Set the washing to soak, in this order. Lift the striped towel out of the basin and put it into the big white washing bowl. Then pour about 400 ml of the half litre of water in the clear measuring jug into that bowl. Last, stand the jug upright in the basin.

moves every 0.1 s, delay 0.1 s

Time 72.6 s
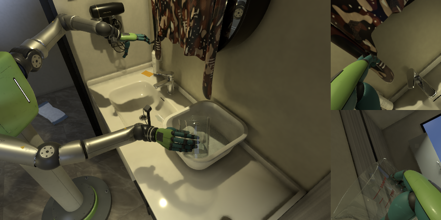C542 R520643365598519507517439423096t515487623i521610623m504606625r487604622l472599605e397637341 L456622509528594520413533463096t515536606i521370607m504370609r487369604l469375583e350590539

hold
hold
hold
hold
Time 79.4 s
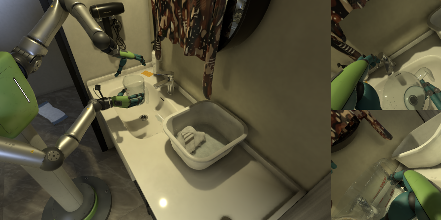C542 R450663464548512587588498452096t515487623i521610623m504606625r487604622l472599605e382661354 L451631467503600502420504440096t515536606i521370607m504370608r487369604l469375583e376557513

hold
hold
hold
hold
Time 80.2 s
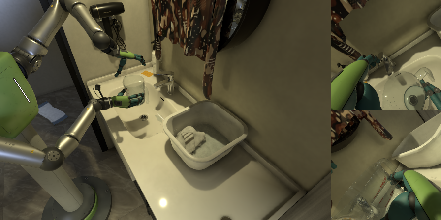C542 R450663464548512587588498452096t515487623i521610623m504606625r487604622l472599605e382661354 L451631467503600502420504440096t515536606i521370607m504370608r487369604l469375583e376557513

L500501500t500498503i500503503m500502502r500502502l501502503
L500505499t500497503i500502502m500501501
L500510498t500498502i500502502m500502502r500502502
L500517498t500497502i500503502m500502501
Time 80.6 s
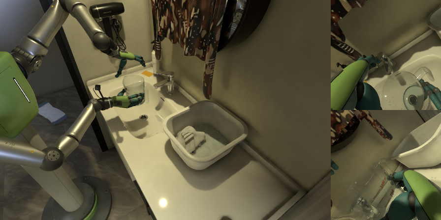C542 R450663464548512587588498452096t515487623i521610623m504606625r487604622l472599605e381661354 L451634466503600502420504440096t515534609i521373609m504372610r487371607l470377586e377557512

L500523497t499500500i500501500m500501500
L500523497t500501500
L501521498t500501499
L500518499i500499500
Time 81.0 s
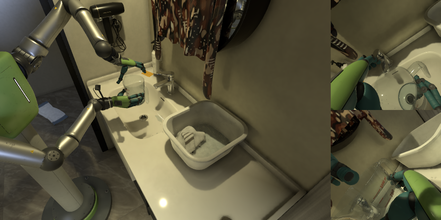C542 R450663464548512587588498452096t515487623i521610623m504606625r487604622l472599605e381661354 L451644465503600502420504440096t515534609i521373609m504372610r487372607l470377586e381560511

L500516500
Rt500551502m501481501r501492502 L500511500
L500506500
L500503500
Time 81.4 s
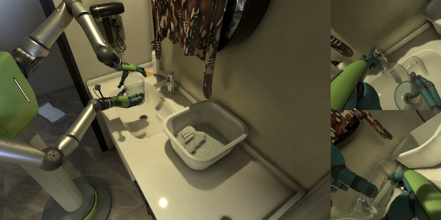C542 R450663464548512587588498452096t514487623i521610623m504606625r487604622l472599605e381661354 L451648465503600502420504440096t515534608i521373609m504372610r487372607l470377586e383561510

hold
hold
hold
Lt500499501i500502502m500501501r500502502l500502502
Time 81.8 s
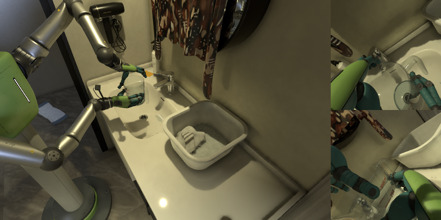C542 R450663464548512587588498452096t514487623i521610623m504606625r487604622l472599605e381661354 L451648465503600502420504440096t515534608i521373609m504372610r487372607l470377586e383562510

Lt500493506i500508506m500506506r500508506l502506507
Lt500489508i500513509m500511509r500513509l502510509
Lt500489507i500513509m500512509r500512509l501509509
Lt500497503i500511507m500513508r500511508l500510508
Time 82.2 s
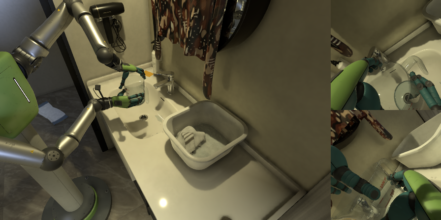C542 R450663464548512587588498452096t513487623i521610623m504606625r487604622l472599605e381661354 L451648465503600502420504440096t515524616i521383618m504384620r488385617l472387596e383562510

Lt500508494i500498498m500512506r500512506l500510508
Rt503551503m500481501 L499501500m500512504r500514503l500510507
Lt500495502i500509504m500502500r500502501l500502502
Lt500479511i500518508m500505500
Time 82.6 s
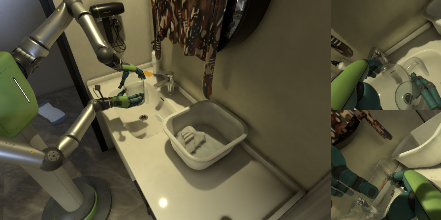C542 R449663464548512587588498452096t513487622i520610623m503606626r487604622l472599605e381661354 L452648465503600503420504440096t515526616i521386619m504390623r487394621l472397603e383562510

Rt504551503r501492502 Lt501467512i499524508m500509500
Lt501471508i499522506m500509501r500502501
Lt502469506i499527508m500516503r500506501l500501500
Lt501468505i499528508l500503501
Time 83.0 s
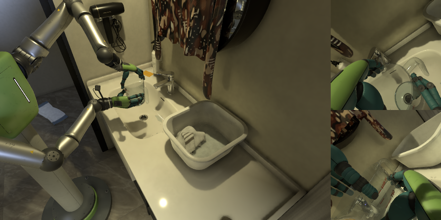C542 R450663464548512587588498452096t513487623i520610623m503606626r487604623l472599605e381662354 L452648465503600502420504440096t515518620i521387620m504390623r488395622l472397603e383562510

Li499530508m500517503r500504501
Li499532509r500505501
hold
Lt499472504i499535509m500519502r501505501
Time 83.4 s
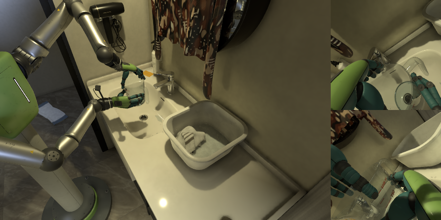C542 R450663464547512587588498452096t513487623i520610623m503606626r487604623l472599605e381661354 L451647465503600502420504441096t516516621i521383619m504389624r487396622l473403606e383562510

Li499533509
hold
Rt505551503i500484505r501493501
hold
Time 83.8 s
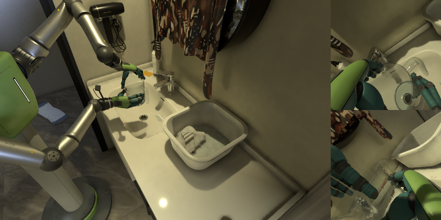C542 R450663464548512587588498452096t513487623i519610622m503606626r487604622l472599605e381661354 L451647465503600502420504441096t516517621i521384620m504389624r487396622l473403606e383562510

hold
Lt498472504i499534509
hold
hold
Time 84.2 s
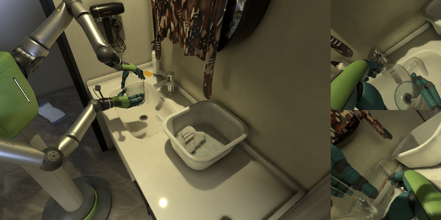C542 R450663464547512587588498452096t513487623i519610622m503606626r486604622l472599605e381661354 L451647465503600502420503441096t516518621i521384620m504389624r487396622l473403606e383562511

hold
hold
Lt498473504
hold
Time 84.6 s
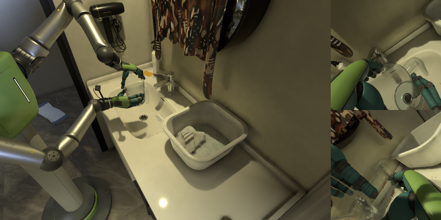C542 R450663464548512587588498452096t513487623i519610622m503606626r486604622l472599605e381661354 L451647465503600502420503441096t516518621i521384620m504389624r487396622l473403606e383562511

hold
hold
Lt497474504i499535509r502506501
hold
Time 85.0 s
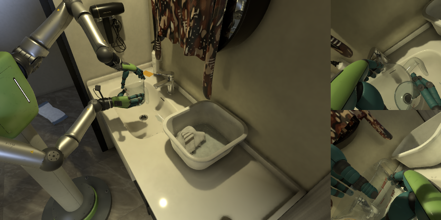C542 R450663464548512587588498452096t513487623i519610622m503606626r486604622l472599605e381661354 L451647465503600502420503441096t516518621i521384620m504389624r487396622l473402606e383562511

hold
hold
hold
hold
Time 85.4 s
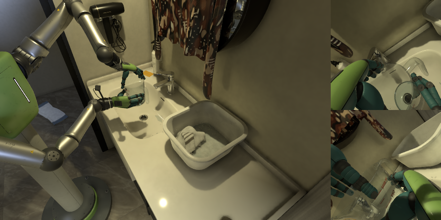C542 R450663464548512587588498452096t513487623i519610622m503606626r486604622l472599605e381661354 L451647465503600502420503440096t515518621i522384620m504389624r488396622l473402606e383562510

Lt497475503i498536509
hold
Rt506551503i501484505r500493502
Lt497476503i498534509r501507502
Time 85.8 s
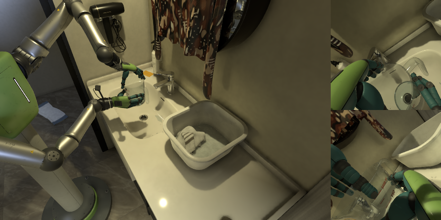C542 R450663464548512587588498452096t513487623i519610622m503606626r486604622l472599605e381661354 L451647465503600502420503441096t515517621i521384620m504389624r488395622l473402606e383562510

hold
Lt496477503i499536509
hold
hold
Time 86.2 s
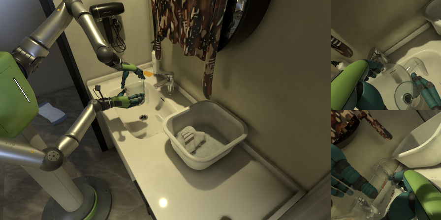C542 R450663464548512587588498452096t513487623i519611622m503606626r486604623l472599605e381661354 L451647465503600502420503441096t515517621i521384620m504389624r487396622l473402606e383561510

hold
hold
hold
Li498537509m501519502r502507501
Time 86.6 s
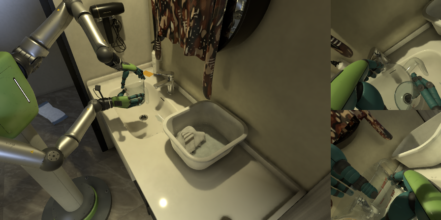C542 R450663464548512587588498452096t513487623i519611622m503606626r486604623l472599605e381661354 L451647465503600502420503440096t515517621i521384620m504389624r487396622l473402605e383561510

hold
hold
hold
hold
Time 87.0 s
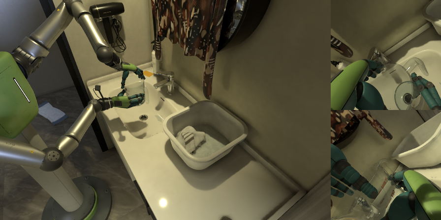C542 R450663464548512587588498452096t513487623i519611622m503606626r486604623l472599605e381661354 L451647465503600502420503440096t515517621i521384620m504389624r488396622l473402605e383561510

hold
hold
Rt504551503i502483506r501494501
hold
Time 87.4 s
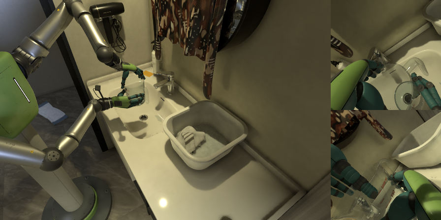C542 R450663464548512587588498452096t513487623i519610622m503606626r486604623l472599605e381661354 L451647465503600502420503440096t515517621i521384620m504389624r488396622l473401605e383561510

hold
Lt498477503i498538509r502508502
hold
hold
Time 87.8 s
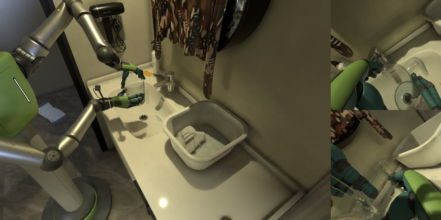C542 R450663464548512587588498452096t513488623i519610622m503607626r486604622l472599605e381661354 L451647465503600502420504440096t515517621i521384620m505389624r488396622l473401605e383561510

hold
hold
hold
hold
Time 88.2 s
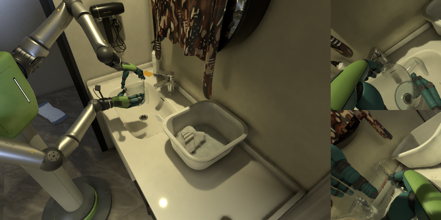C542 R450663464548512587588498452096t513488623i519610622m503607626r486604622l472599605e381661354 L451647465503600502420504441096t516517621i521384620m505389624r488396622l473401605e383561510

hold
hold
hold
hold
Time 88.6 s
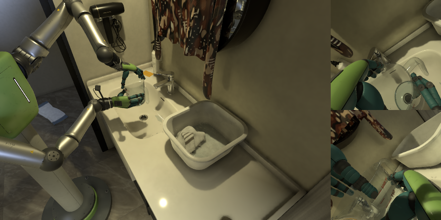C542 R450663464548512587588498452096t513488623i519610622m503607626r486604622l472599605e381661354 L451647465503600502420504441096t516517621i521384620m505389624r488396622l473401605e383561510

Rt506550502m501480501r501493502
hold
hold
hold
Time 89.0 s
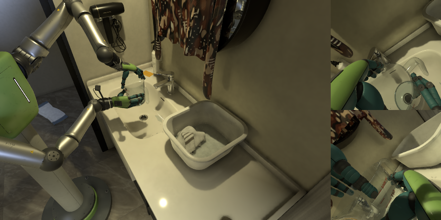C542 R450663464548512587588498452096t513488623i519610622m503607626r486605623l472599605e381661354 L451647465503600502420504441096t516517621i521384620m505389624r488396622l472401605e383561510

Li498539509m500518502r502507502
hold
hold
hold
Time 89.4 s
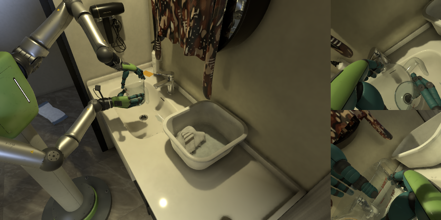C542 R450663464548512587588498452096t513488623i519610622m503607626r486605623l472599605e381661354 L451647465503600502420504441096t516517621i521384620m504389624r488395623l472401605e383561510

hold
hold
hold
hold
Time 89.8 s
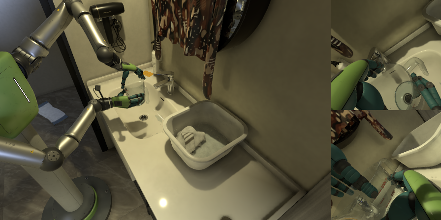C542 R450663464548512587588498452096t513488623i519610622m503607626r486605623l472599605e381661354 L451647465503600502420504441096t516517621i521384620m504389624r488395623l472401605e383561510

hold
hold
hold
hold
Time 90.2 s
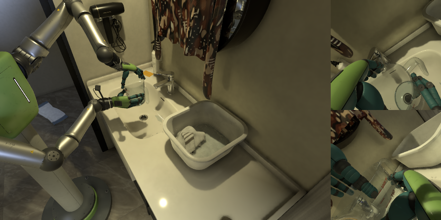C542 R450663464548512587588498452096t513488623i519610622m503607626r486605623l472599605e381661354 L451647465503600502420504441096t516517621i521384620m504389624r488395623l472401605e383561510

hold
hold
hold
hold
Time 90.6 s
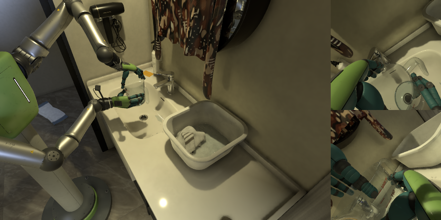C542 R450663464548512587588498452096t513488623i519610622m503607626r486605623l472599605e381661354 L451647465503600502420504441096t516517621i521384620m504389624r488395623l472401605e383561510

Lt498476503i498540509
hold
hold
hold
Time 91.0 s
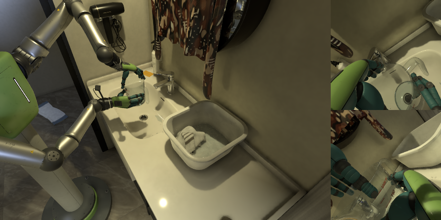C542 R450663464548512587588498452096t513488623i519610622m503607626r486605623l472599605e381661354 L451647465503600502420504441096t516517621i521384620m504389624r488395623l472401605e383561510

hold
hold
hold
hold
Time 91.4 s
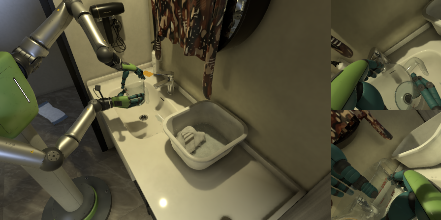C542 R450663464548512587588498452096t513488623i519610622m503607626r486605623l472599605e381661354 L451647465503600502420504441096t516517621i521384620m504389624r488395623l472401605e383561510

hold
hold
hold
hold
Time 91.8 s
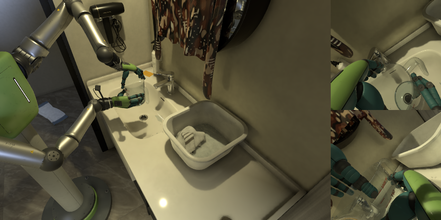C542 R450663464548512587588498452096t513488623i519610622m503607626r486605623l472599605e381661354 L451647465503600502420504441096t516517621i521384620m504389624r488395623l472401605e383561510

hold
Rt503532505i501489504m501487501r500496501
Rt501507502i500498501m500497500r500499500
Rt500499500i500501500m500501500r500501500l500501500
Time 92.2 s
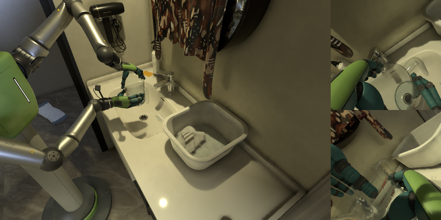C542 R450663464548512587588498452096t512487622i519611622m502607625r486605622l472599605e381661354 L451647465503600502420504440096t516517621i521384620m504389624r488395623l472401605e383561510

Ri500501499m500502499r500502499l500502499
Rt502500500i501502499m500502499r500502499l500503498
Rt502499499i501502498m500503498r500503498l500503498
Rt503495497i502505496m501506496r501507496l500509494
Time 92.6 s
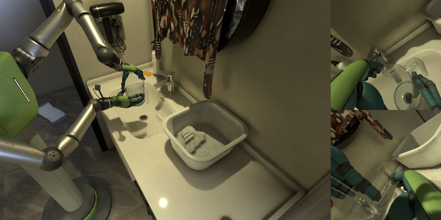C542 R450663464548512587588498452096t512483621i518612621m502610624r486607621l472599605e382661354 L451648465503600502420504440096t516518621i521384620m504390624r488396623l472401605e383562510

Rt502493495i503509493m501507495r501509495l500510494
Rt502495496i503509493r501507496l500509494
Rt505498499i502504496
Rt502500501i500498501m501501500l500504497
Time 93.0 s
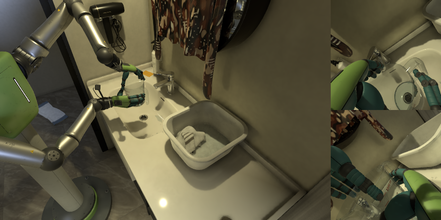C542 R450663464548512587588498452096t517477617i521620615m503616619r487616616l473607600e382661354 L451648465503600502420504440096t517518621i521385620m504390624r488396623l472401605e383562510

Rt501500501i500496503
Rt497501500 Lt495476503
Rt497501500i500498501l499504497
Rt499500500
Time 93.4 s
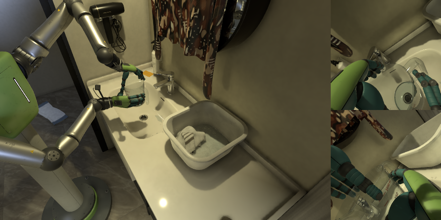C542 R450663464548512587588498452096t514478618i521616618m504617620r487616616l473611598e382661354 L451648465503600502420504440096t517518621i521385620m504390624r488396623l472401605e383562510

Rl499504497
hold
hold
hold
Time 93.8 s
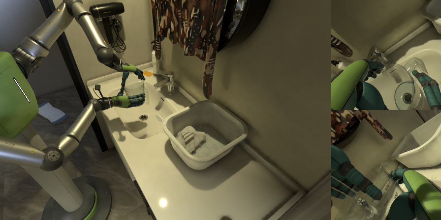C542 R450663464548512587588498452096t515478618i521616618m504617620r487616616l472614595e382661354 L451648465503600502420504440096t517518621i521385620m504390624r488396623l472401605e383562510

Lt494475503
R500500499
R498500496
R495500491
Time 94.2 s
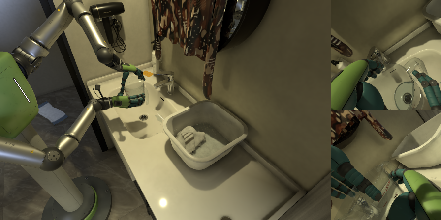C542 R449663462548512587588498452096t515477618i521616618m504617620r487616616l472614595e381662353 L451648465503600502420504440096t517518621i521385620m504390624r488396623l472401605e383562510

R491500485e500503482
R488500479e499503476
R485500472e491511470
R483499467e480521469 L500500500
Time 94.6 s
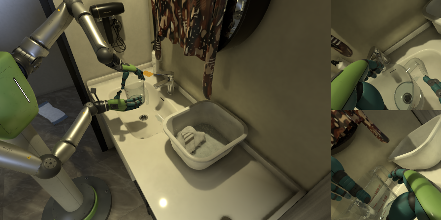C542 R444663454548512587588498452096t515477618i521616618m504617620r487616616l472614595e380664343 L451648465503600502420503440096t516518621i521385620m504390624r488396623l472401605e383562510

R484498463499499500500e471526468 L499502503
R485497460497497500500e471522464 L498506507500501500500
R487495457496496500500e482506455 L497512513500502500500
R488492453495495500500e485498450 L496518519500503500500
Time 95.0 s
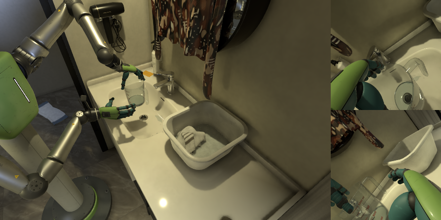C542 R437662436545516588589497455096t515477618i521616618m504617620r487616616l472614595e369672326 L451651468503600502419504441096t517518621i521385620m504390624r488396623l472401605e382564513

R490491450493494500500e487491446 L494525526499504500500
R490490450493493501500e492479442 L493529530499504500500
R491489449493493501500e494469440 L493533532500504501500
R491490451492494500500e491465443 L494534531500505501500
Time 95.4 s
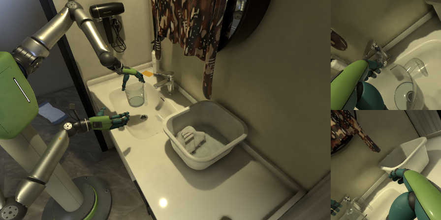C542 R432658414536526590593494464096t515477618i521616618m504617620r487616616l472614595e365664301 L448664481502600501415502447096t516518621i521385620m504390624r488396623l472401605e377573523

R492491457493494500500e489466451 L494534531500506500500
R494493466495495501500e489471462 L493534529500506500500
R496496476497497500500e491479475 L493536528499505501500
R498498486498498500500e495487486 L494536527499505501500
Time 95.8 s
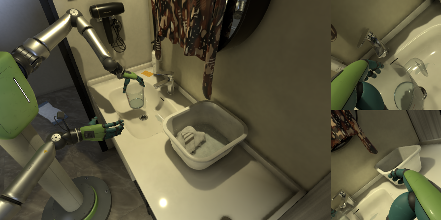C542 R429655398530533589595491471096t515477618i521616618m504617620r487616616l472614595e360651284 L446680494501600500411501454096t516518621i521385620m504390624r488396623l472401605e370584531

R499499495 L495533525500505500500
R500499498 L495530522500505500500
R500500500 L495526518500504500500t494475503m501518502
L496524516500503500500
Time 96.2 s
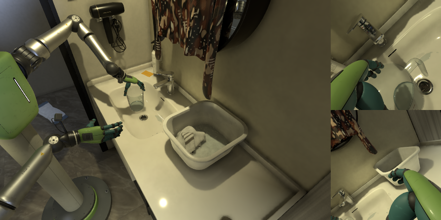C542 R429655397529534589596491472096t515477618i521616618m504617620r487616616l472614595e359650283 L443695505500600500408501462096t516518621i522385620m504390624r488396623l472401605e367592534

L497520512500502500500
L497514508
L498509505500501500500
L499505503
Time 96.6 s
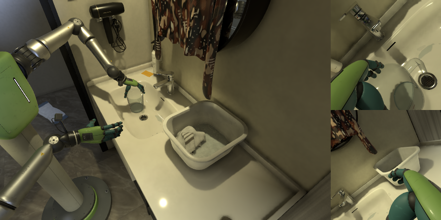C542 R429655397529534589596491472096t515477618i521616618m504617620r487616616l472614595e359650283 L442701508500600500407500464096t516518621i522385620m505390624r488396623l472401605e367595534

hold
hold
hold
hold
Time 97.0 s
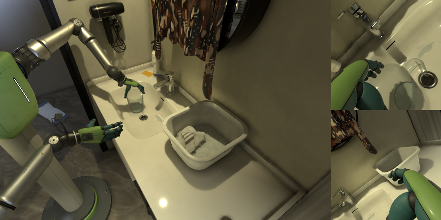C542 R429655397529534589596491472096t515477618i521616618m504617620r487616616l472614595e359650283 L442702508500600500407500464096t516518621i522385620m505390624r488396623l472401605e367595534

hold
hold
hold
hold
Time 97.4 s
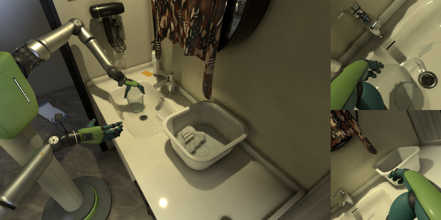C542 R429655397529534589596491472096t515477618i521616618m504617620r487616616l472614595e359650283 L442702508500600500407500464096t516518621i522385620m505390624r488396623l472401605e367595534

hold
hold
hold
hold
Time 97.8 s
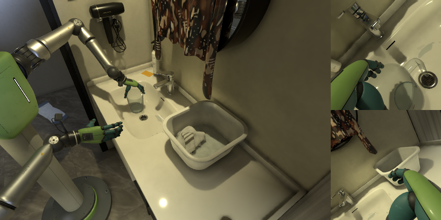C542 R429655397529534589596491472096t515477618i521616618m504617620r487616616l472614595e359650283 L442702508500600500407500463096t516518621i522385620m505390624r488396623l472401605e367595534

hold
hold
hold
hold
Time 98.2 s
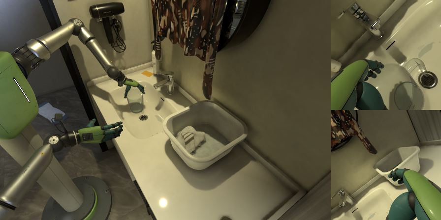C542 R429655397529534589596491472096t515477618i521616618m504617620r487616616l472614595e359650283 L442702508500600500407500464096t516518621i522385620m505390624r488396623l472401605e367595534

hold
hold
Lt496476503
hold
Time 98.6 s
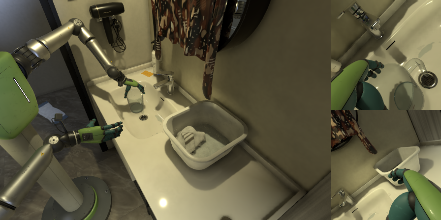C542 R429655397529534589596491472096t515477618i521616618m504617620r487616616l472614595e359650283 L442702508500600500407500464096t516518621i522385620m505390624r488396623l472401605e367595534

hold
hold
hold
hold
